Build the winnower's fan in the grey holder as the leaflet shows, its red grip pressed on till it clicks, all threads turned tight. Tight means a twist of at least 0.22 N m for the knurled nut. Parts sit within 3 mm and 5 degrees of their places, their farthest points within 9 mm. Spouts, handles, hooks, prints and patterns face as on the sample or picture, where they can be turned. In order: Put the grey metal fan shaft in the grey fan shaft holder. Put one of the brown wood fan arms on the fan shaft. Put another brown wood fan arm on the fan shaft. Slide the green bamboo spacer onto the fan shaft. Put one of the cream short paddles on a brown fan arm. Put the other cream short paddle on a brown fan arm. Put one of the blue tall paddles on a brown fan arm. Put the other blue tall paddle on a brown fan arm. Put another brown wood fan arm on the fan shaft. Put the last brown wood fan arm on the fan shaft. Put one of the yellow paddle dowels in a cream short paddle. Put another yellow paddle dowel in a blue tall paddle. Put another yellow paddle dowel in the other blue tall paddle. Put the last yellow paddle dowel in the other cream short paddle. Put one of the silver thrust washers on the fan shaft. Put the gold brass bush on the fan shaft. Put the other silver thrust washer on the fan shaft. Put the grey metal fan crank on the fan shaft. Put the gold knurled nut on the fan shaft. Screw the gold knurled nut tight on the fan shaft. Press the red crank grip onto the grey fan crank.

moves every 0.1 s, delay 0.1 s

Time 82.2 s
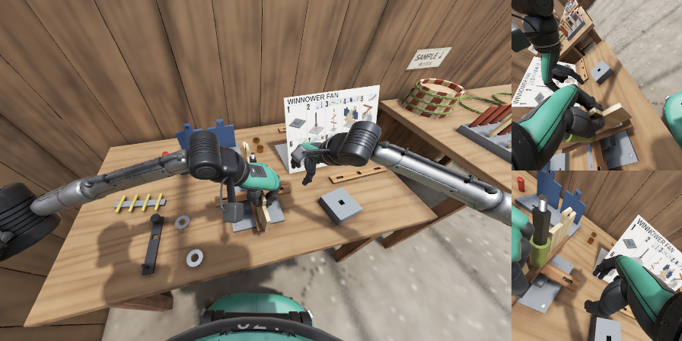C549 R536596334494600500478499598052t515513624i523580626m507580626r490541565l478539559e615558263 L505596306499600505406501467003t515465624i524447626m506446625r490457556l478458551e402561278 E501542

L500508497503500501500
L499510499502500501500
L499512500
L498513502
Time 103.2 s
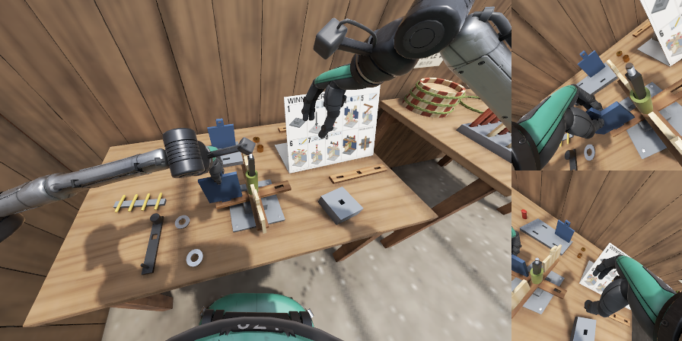C549 R536553334494600500478499598052t515513624i523580626m507580626r490541565l478539559e611545275 L474594325507600501520499402003t514464623i524446625m506445625r490457556l478458551e395555274 E501542

L499509499500500499500
L499510499i495524488
L500509499
L500508500499500500500
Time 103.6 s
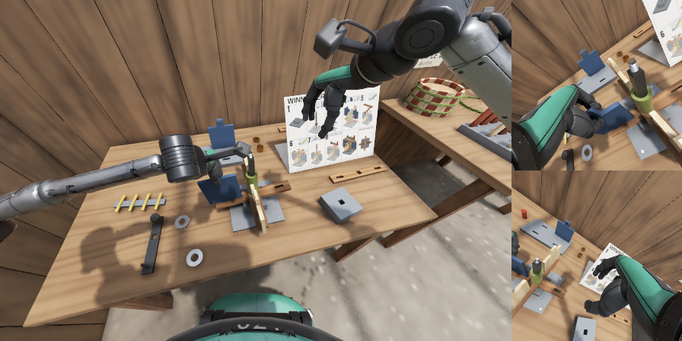C549 R536553334494600500479499598052t515513624i523580626m507580626r490541565l478539559e611545275 L473595324510600502521500402003t514464623i523446626m507446625r490457556l478458551e393556272 E501542

hold
hold
L500507499
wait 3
L500507499
hold
hold
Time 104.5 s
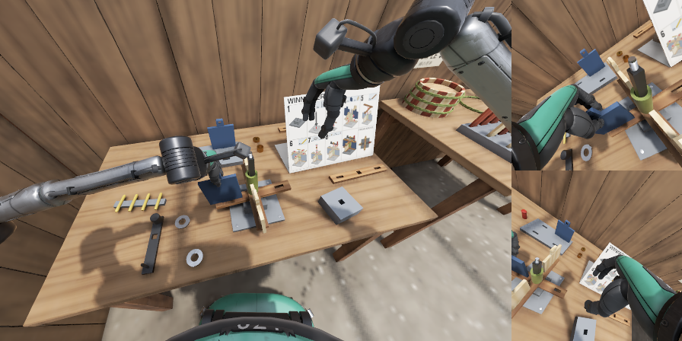C549 R536553334494600500479499598052t515513624i523580626m507580626r490541565l478539559e611545275 L473596324510599502521500402003t514464624i524446626m507446625r490457556l478458551e393556272 E501542

L501504499
L503501499498500502500
L506498501498500505500
L509496502498500507500
L509496501498501506500
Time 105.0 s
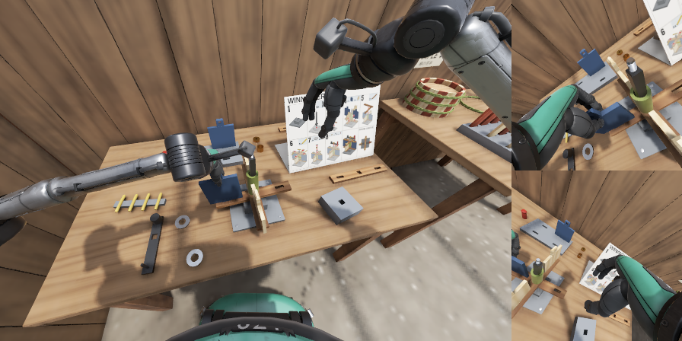C549 R536553334494600500479499598052t515513624i523580626m507580626r490541565l478539559e611545275 L475595324506600501521499402003t514464624i524446626m507446625r490457556l478458551e395556274 E501542

L507496500498501505500
L504498500
Lt507457474i494524487
L501500500500500501500
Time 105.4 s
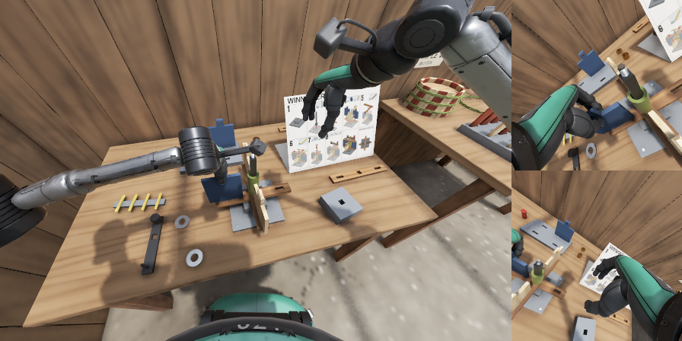C549 R536553334494600500478499598052t515513624i523580626m507580626r490541565l478539559e610545275 L476594325500600499521499402003t514464624i524446626m507446625r490457556l478458551e400556279 E501542

hold
hold
hold
R502496500 L500501500t503476491i497512495m499512494
R505491500 Lt501500500i500501500m500501500
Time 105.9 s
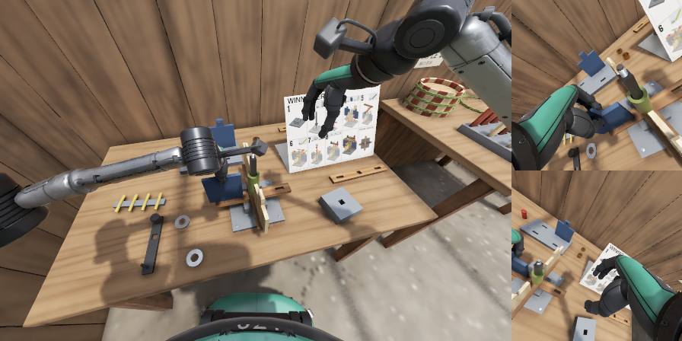C549 R536553334494600500478499598052t515513624i523580626m507580626r490541565l478539559e611545275 L477594325500600499521499402003t514464624i524446626m507446625r490457556l478458551e401556279 E501542

R510483500e504490498 Lt500501500i500499500m500499500
R515475500 L500500499t500501500i500498500m499498500
R521466500 L500495500t500500499i500498499m500498499e499495501
R524460499 L500489500t500501499i500497499m500497499
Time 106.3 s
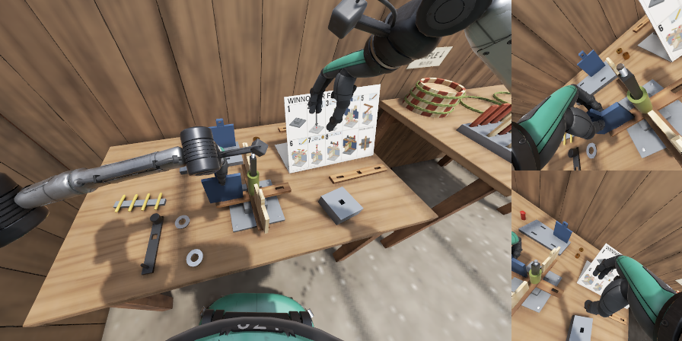C549 R539546334494600500479499598052t515513624i523580626m507580626r490541565l478539559e612542274 L477594325500600499521499402008t514467624i524444626m507444626r490457556l478458551e401556279 E501542

R526455499 L500480500t500507500i500491500m500491500r500501504l501501503
R526455499 L501473499t501511500i500487500m500488500l500501503
R526455500 L500468501t501507500i500490500r500503504l501502506
R525457500e501478500 L500468504t501502500r500501505l500501504
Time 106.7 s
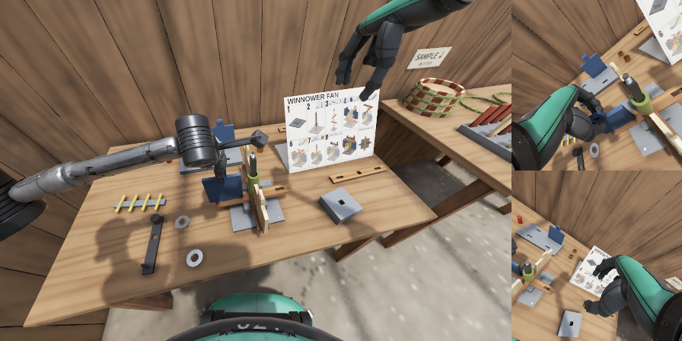C549 R550529333493600500479499598052t515513624i523580626m507580626r490541565l478539559e613535274 L477587325500600499521499402023t514473624i524435625m507435625r490458559l478459553e401554281 E501542

R522463499e503475496 L499470514r500501505l500500502e504486509
R518470499e502479496 L498473525r500500504l500500502
R512479499e500485498 L497475537m499500500
R507487500e500492499 L496478544r500500502
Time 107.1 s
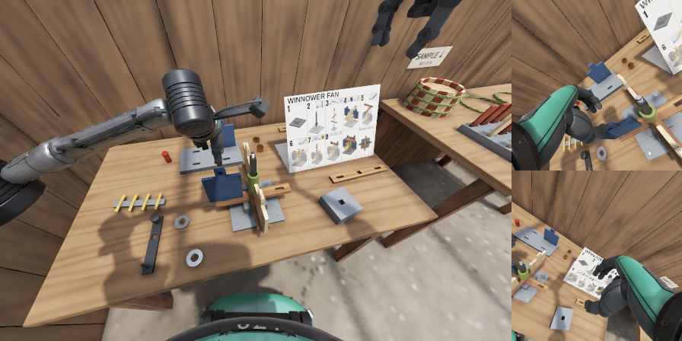C549 R559514333494600500478499598052t515513624i523580626m507580626r490541565l478539559e614526273 L476574330499600499521499402030t515476624i524430625m507431625r490460564l478460557e403548284 E501542

R503494501e500494499 L495481550l501500501
R501498501e500499500 L494484552l501500501
Re500499500 L494487553
L494491553501499499500l500500501
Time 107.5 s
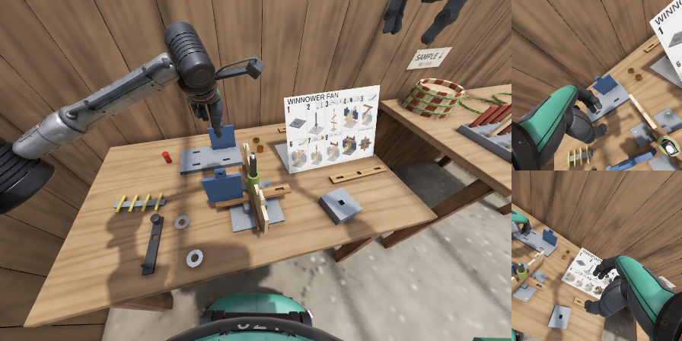C549 R561510333494600499478499598052t515513624i523580626m507580626r490541565l478539559e614524272 L474567350499600499521499402030t515476624i524430625m506431625r490460566l479461559e408543289 E501542

L493494554
L491500553
L490508552
L490515551
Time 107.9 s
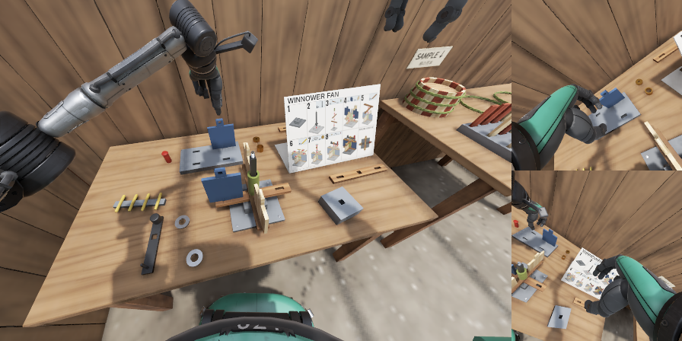C549 R561510333494600500478499598052t515513624i523580626m507580626r490541565l478539559e614523272 L471564372500600498522498402030t515476624i524430625m506431625r490460566l479461560e416540294 E501542

L490523548501499500500
L490531544e525500507
L490538537
L490541531
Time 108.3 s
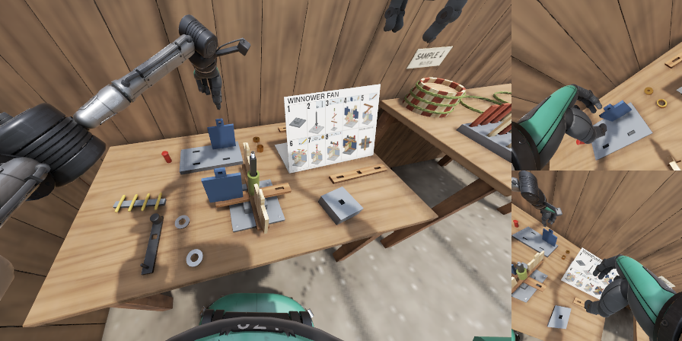C549 R561510333494600500478499598052t515513624i523580626m507580626r490541565l478539559e614523272 L467572391500600498522498403030t515476624i524430625m506431625r490460566l479461560e427540298 E501542

L491541523
L493535517
L495524510
L497514506
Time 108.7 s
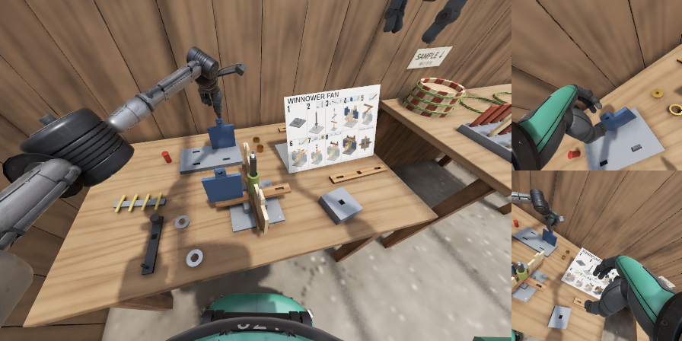C549 R561510333494600500478499598052t515513624i523580626m507580626r490541565l478539559e614524272 L463587402500600499523499403030t515476624i524430625m506431625r490460566l479461560e436542300 E501542

L498507503501499500500
L500503502
hold
hold
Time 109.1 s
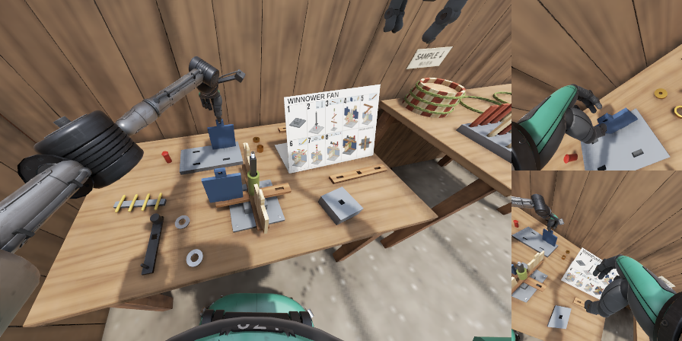C549 R561510333494600500478499598052t515513624i523580626m507580626r490541565l478539559e614524272 L462591404500600499523499403030t515476624i524430625m506431625r490460566l479461560e439543300 E501542

hold
L500504499
L500508500
L499516500501500501500
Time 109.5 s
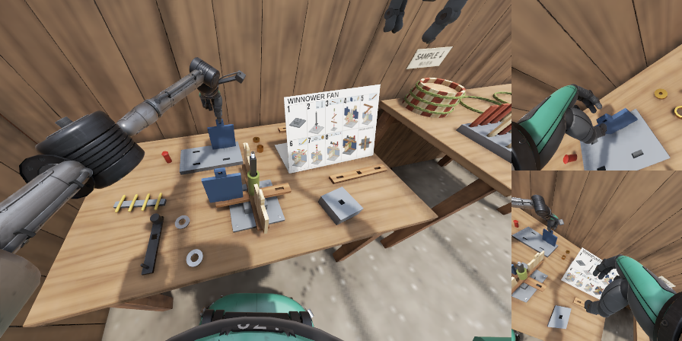C549 R561510333494600500478499598052t515513624i523580626m507580626r490541565l478539559e614524272 L462593404500600500523500403030t515476624i524430625m506431625r490460566l479461560e439544300 E501542

L499521500
L500525500
L500523500
L501517500
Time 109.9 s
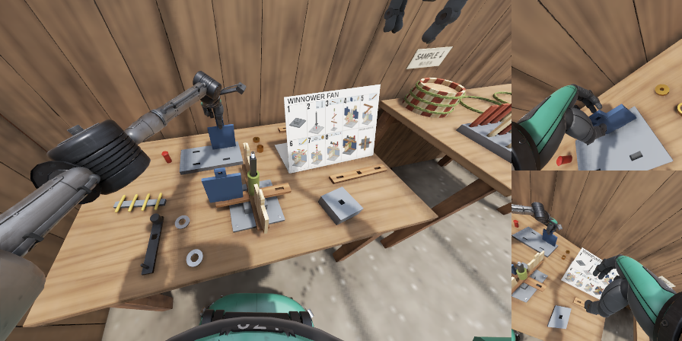C549 R561510333494600500478499598052t515513624i523580626m507580626r490541565l478539559e614524272 L462601404499600500523501403030t515476624i524430625m506431625r490460566l479461560e440547299 E501542

L500512500
hold
hold
L500499500
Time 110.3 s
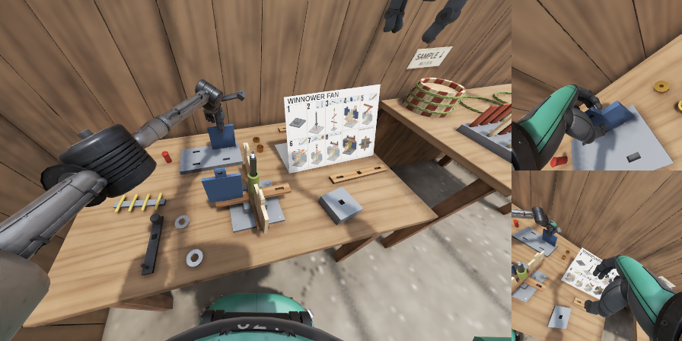C549 R561510333494600500478499598052t515513624i523580626m507580626r490541565l478539559e614524272 L462605404499600501523501403030t515476624i524430625m506431625r490460566l479461560e442549299 E501542

hold
Lt500499500i500502500m500502500
Lt500496500i500504500m500504500
Li500504500m500504500
Li500504500m500504500
Lt500497500i500504500m500504500
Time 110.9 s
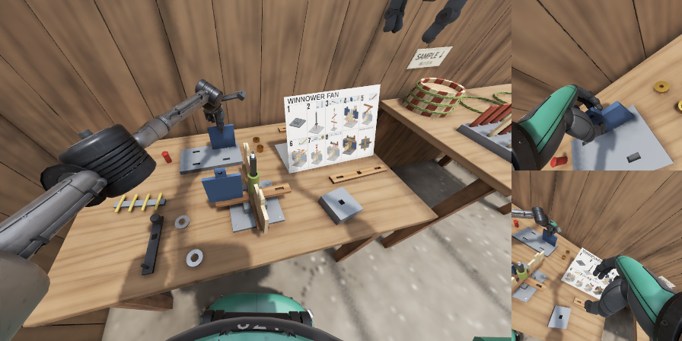C549 R561510333494600500478499598052t515513624i523580626m507580626r490541565l478539559e614523272 L462605404499600501523501403023t515472624i524434625m506435625r490460566l479461560e442549299 E501542

Li500504500m500504500
Lt500497500i500504500m500505500
Lt500497500i500505500m500505500
Lt500497500i500505500m500505500
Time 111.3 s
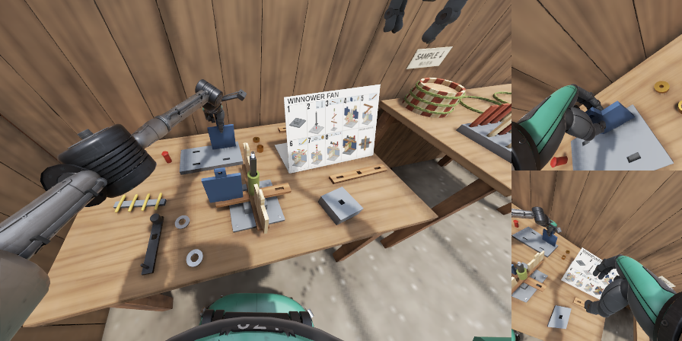C549 R561510333494600500478499598052t515513624i523580626m507580626r490541565l478539559e614523272 L462605404499600501523501403015t515469624i524439625m506440625r490460566l479461560e442549299 E501542

Lt500497500i500505500m500505500
Lt500497500i500505500m500505500
Lt500501500i500505500m501500500
Lt500499500i500501500m500501500
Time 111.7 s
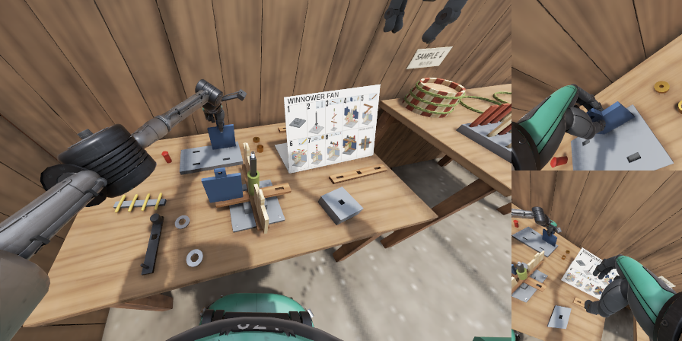C549 R561510333494600500478499598052t515513624i523580626m507580626r490541565l478539559e614524272 L462605404499600501523501403008t515468624i524445626m506445626r490460566l479461560e442549299 E501542

Lt501490497i499503498m500504497r500500498l500500499
Lt501481494i498506497m499508496r500500497l500500497
Lt502478492i498509496m499510495l501500497
Li498510496r500500497
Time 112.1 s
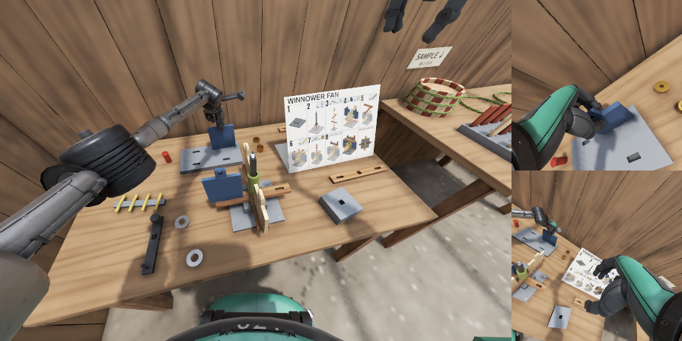C549 R561510333494600500478499598052t515513624i523580626m507580626r490541565l478539559e614524272 L462605404499600501523501403005t515466624i524445625m506446625r490460564l479461558e442549299 E501542

Lr500500497l501499498
Lr500500497l500500498
Lr500500497l500500498
Lr500500497l500500498
hold
